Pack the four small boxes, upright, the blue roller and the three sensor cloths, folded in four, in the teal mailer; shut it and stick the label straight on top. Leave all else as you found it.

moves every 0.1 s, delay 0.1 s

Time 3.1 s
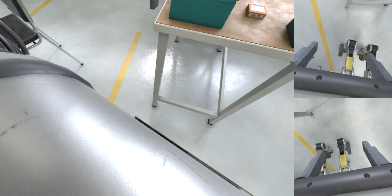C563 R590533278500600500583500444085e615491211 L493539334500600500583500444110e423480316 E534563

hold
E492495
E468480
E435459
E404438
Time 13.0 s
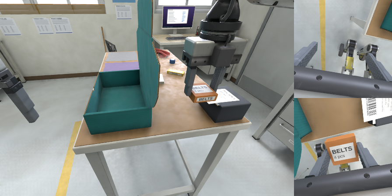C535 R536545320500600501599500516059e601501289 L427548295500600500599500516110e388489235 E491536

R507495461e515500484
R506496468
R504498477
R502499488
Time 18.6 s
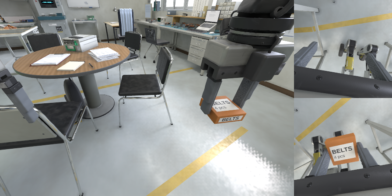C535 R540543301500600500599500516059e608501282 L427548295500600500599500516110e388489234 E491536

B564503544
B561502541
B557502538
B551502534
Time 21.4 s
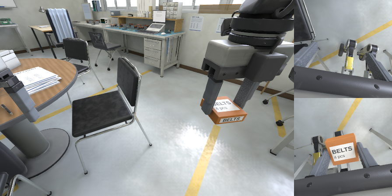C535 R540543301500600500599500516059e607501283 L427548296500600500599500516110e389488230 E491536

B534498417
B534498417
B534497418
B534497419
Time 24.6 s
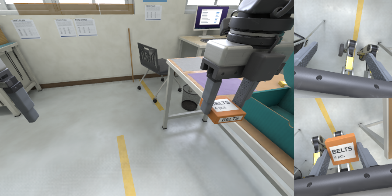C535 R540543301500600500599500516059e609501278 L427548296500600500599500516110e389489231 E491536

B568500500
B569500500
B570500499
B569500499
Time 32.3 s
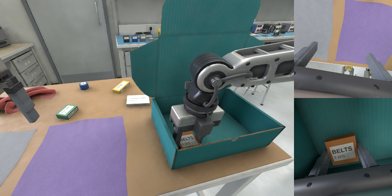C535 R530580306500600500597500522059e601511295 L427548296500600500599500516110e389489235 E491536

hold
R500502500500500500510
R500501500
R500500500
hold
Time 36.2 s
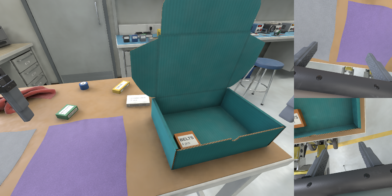C535 R577543296500600500596500529069e627521257 L424547295500600502598499517110e388489233 E491536

L486495498502497499500e497502488
L484495498502497499500e497503487
L483495497502497499500e497503485
L482496496503497499500e496505483
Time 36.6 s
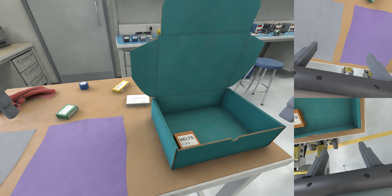C535 R577543296500600500596500529069e627521257 L418545294502600505598497521110e387490227 E491536

L481496495503497498500e495507482
L480496494503497497500e495508481
L480497494504497497500e495509480
L480498493504497497500e495511480
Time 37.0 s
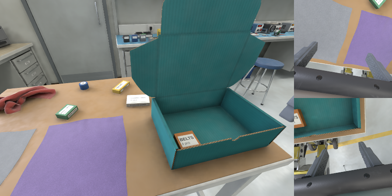C535 R577542296500600500596500529069e627521257 L410543292505599509596492525110e384493219 E491536

L480500493504497496500e495513481
L481501493504498495500e494515482
L483503493504499495500e494516483
L484505493504500495500e494519485
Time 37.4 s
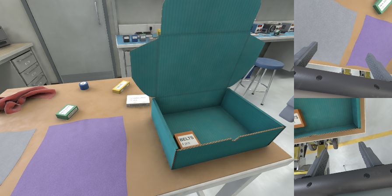C535 R577542296500600500596500529069e627521257 L402543289512598516595484528110e382499210 E491536

L486506494504501494500e494521487
L488507495504502494500
L491509497504503494500e494522492
L493510499504503494500e494523495
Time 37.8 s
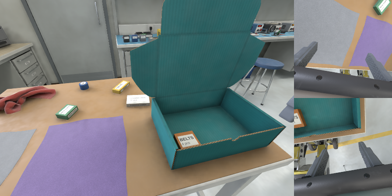C535 R577543296500600500596500529069e627521257 L395546287521595523593474525110e379508204 E491536

L496511501504504494500e494523497
L499512503504506494500e494523499
L502512505504508494500e494523503
L504511507504509495500e494522506
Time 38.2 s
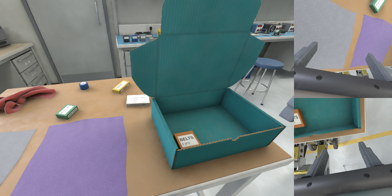C535 R577542296500600500596500529069e627521257 L394551287533590527591462515110e376518202 E491536

L506510509504509496500e494521509
L509509511504510496500e494520512
L511509512504511497500e494518514
L512507512504512498500e495513516
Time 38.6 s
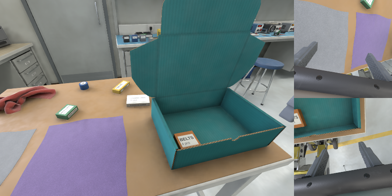C535 R577542296500600500596500529069e627521257 L397555291543586527589455498110e374528206 E491536

L513505513504512500500e496508517
L513504513504512501500e497506518
L513503513504513501500e498505519
L512502512504513502500e498502519
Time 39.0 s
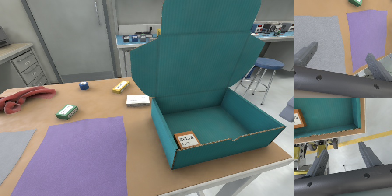C535 R577542296500600500596500529069e627521257 L402557296548584524588456481110e372532214 E491536

L512500512503512504500
L511499512503511505500
L509498511503511505500
L507497509503511506500
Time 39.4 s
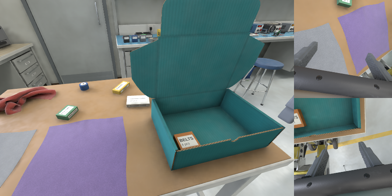C535 R577543296500600500596500529069e628521257 L407559302547586519584463461110e372535223 E491536

Re499500500 L505496508503510507500e502473508
L503495508502509507500e502466504
L500492507503509509500e503465505
L498491507503510511500e504466506
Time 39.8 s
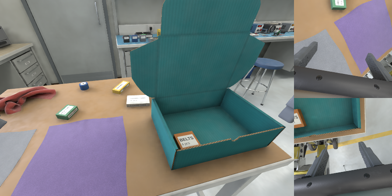C535 R577543296500600500596500529069e627521257 L410557305544589516581469450110e372532229 E491536

L495490506503510512500e505468506
L494490505502508511500e505474505
L494492503501505508500e504482504
L494494502501504507500e503487502
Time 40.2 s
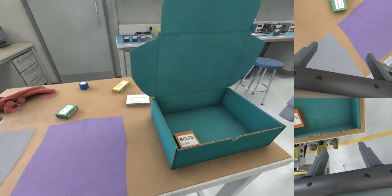C535 R577542296500600500596500529069e627520257 L408553308531594514577484438110e374519232 E491536

L493493501501503507500e504485501
L493493501501503506500e504486500
L493493501501503506500e503489499
L493494500500502506500e503490499
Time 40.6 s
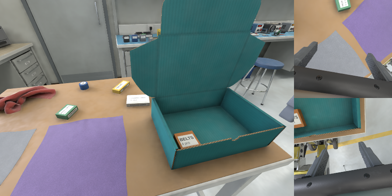C535 R577542296500600500596500529069e627521257 L405550309522596514575492434110e375513232 E491536

L494494499500501505500e503490498
L495495500501501504500e503491499
L495496500501501503500e502494498
L496497499500501502500e501497499
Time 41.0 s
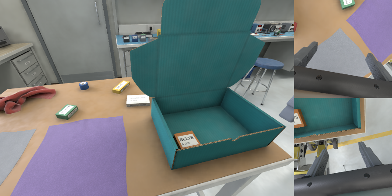C535 R577542296500600500596500529069e627521257 L403548308516598515574498432110e377509232 E491536

L497497499500500502500e501496499
hold
hold
hold
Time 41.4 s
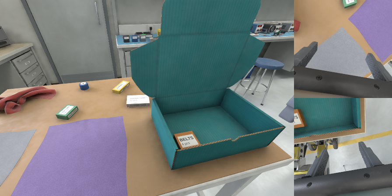C535 R577543296500600500596500529069e627521257 L402547308513598515574500432110e377508231 E491536

hold
L500500500
B500500495
B500500483
B500500468
L501500501 B500500454
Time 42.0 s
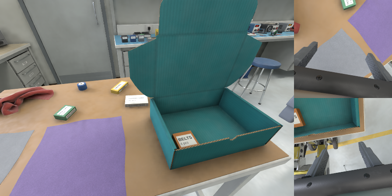C535 R577543296500600500596500529069e628521257 L402547308514598515574500432110e377508231 E491536

R501500499 B500500442
L501500501500501500500 B500500435
R500500500 B500500431
B500500430
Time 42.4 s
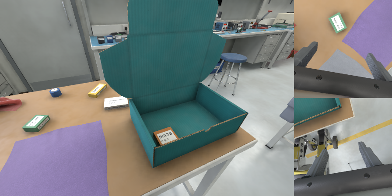C535 R577543296500600500596500529069e629521253 L402547308514598515574500432110e378507235 E491536

B500500433
B500500440
B500500450
L499500499 B500500462
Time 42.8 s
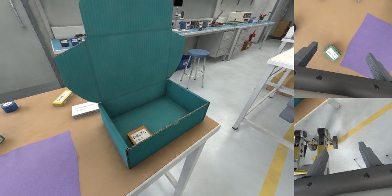C535 R577543296500600500596500529069e628521254 L402547309514598514573500432110e378507235 E491536

B500500477
B500500491
L499500499500499500500
hold
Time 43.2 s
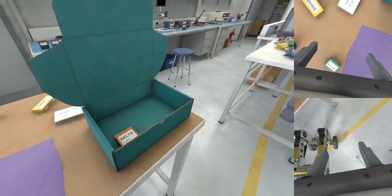C535 R577543296500600500596500529069e627521257 L402547308514598514573500432110e377508232 E491536

hold
hold
E503500
E522502
E552505
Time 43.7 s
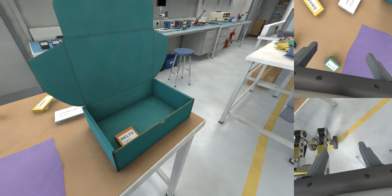C535 R577543296500600500596500529069e628521256 L402547308513598514573500432110e377508232 E491536

E583509
E601511
E600511
E578508
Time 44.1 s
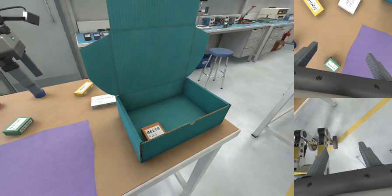C537 R593542271500600500600500500069e630520219 L429546334517598510551500414110e383507268 E508537

hold
hold
hold
hold
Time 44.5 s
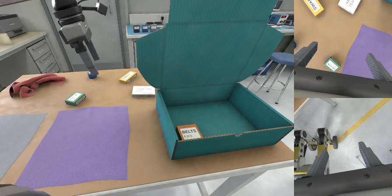C539 R601541246500600500596500473069e623520186 L459546350519598505526500403110e398506298 E524539

hold
hold
hold
L507504502500502500497
L516508504500504500491e509501511
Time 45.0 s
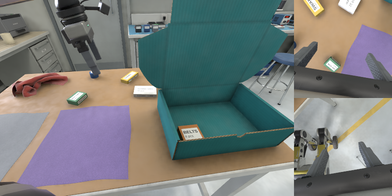C539 R601541246500600500596500473069e623520185 L460546350519598505525500403110e398506299 E524539

L525512506500505500500e514503517
L531515508500507500494e520499519
L534517509500508500500
L535517509500508500494
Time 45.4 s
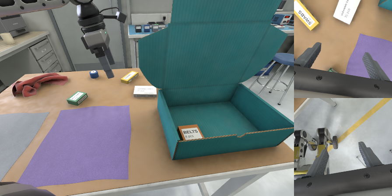C539 R601542246500600500596500473069e623520185 L470551353519598503517500402095e405506305 E524539

L535517509501508499500
L535517509501507499494
L534516509500507500500
L532517509500507500500
